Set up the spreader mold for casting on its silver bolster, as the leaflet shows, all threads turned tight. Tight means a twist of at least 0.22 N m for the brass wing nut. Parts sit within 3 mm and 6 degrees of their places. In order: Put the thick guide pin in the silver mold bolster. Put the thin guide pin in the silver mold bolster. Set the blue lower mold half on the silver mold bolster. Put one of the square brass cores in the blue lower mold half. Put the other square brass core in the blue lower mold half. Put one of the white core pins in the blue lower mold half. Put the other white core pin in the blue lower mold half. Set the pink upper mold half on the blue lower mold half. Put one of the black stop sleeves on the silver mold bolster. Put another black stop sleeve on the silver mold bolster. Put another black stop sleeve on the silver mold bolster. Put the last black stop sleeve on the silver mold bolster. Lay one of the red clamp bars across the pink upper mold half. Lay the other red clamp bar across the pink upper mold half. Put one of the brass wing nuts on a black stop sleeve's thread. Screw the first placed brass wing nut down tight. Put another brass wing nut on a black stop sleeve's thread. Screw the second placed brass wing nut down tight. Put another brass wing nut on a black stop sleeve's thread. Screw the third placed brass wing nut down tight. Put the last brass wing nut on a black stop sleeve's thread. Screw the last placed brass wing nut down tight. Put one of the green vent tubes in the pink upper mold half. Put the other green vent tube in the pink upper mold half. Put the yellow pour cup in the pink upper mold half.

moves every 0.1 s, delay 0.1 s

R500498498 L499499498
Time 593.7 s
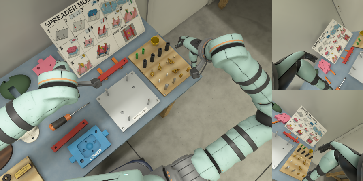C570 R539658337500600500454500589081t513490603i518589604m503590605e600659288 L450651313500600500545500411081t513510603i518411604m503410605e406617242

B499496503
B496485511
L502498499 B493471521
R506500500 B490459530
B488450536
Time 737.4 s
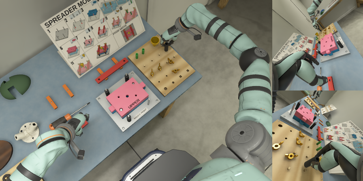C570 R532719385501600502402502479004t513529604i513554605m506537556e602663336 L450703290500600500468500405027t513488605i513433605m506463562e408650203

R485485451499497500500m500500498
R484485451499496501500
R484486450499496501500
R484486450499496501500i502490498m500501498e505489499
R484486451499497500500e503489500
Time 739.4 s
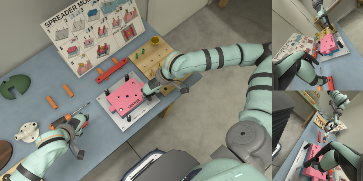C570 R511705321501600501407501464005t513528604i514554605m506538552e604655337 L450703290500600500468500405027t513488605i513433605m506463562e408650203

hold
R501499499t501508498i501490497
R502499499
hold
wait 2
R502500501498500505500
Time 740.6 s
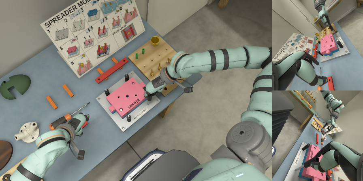C570 R512707322491600497407490464005t513528604i513553605m506538552e609656334 L450703290499600500468500405027t513488605i513433605m506463562e408650203

R500509499
R500517499
R501523498
R501527498
R501527499
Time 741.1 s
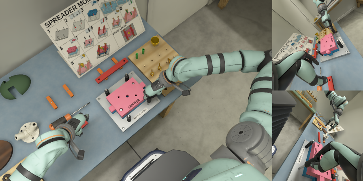C570 R512717322491600497407490464005t513528604i513553605m506538552e609663333 L450703290499600500468500405027t513488605i513433605m506463562e408650203

R501525499
R500518499
R501510499
R501504499
R501501499
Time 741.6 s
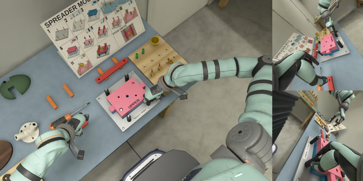C570 R512726322491600497407490464005t513528604i513553605m506538552e608668332 L450703290500600500468500405027t513488605i513433605m506463562e408650203

hold
hold
R501503499
R501505498
R501504498
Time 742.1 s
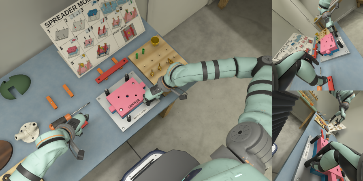C570 R512728322491600497407490464005t513528604i513553605m506538552e608669332 L450703290500600500468500405027t513488605i513433605m506463562e408650203

R501500499500500500500
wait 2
Rt501506498i501493497
R501499498t500502499i500498499
Rt500499500i500501500
Rt500499500
R501498498t500498500i500501500
R501495498t500497500i500502500
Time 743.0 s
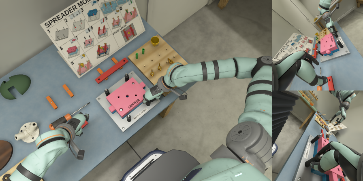C570 R512728322491600497407490465007t513527604i513555605m506538552e608669332 L450703290500600500468500405027t513488605i513433605m506463562e408650203

R500488498t500493500i500506500m500500501
R498481500t500488500i500511500m500500502
R491478508i500508500m500498507
R482480516m500499507
R481489517m500499506
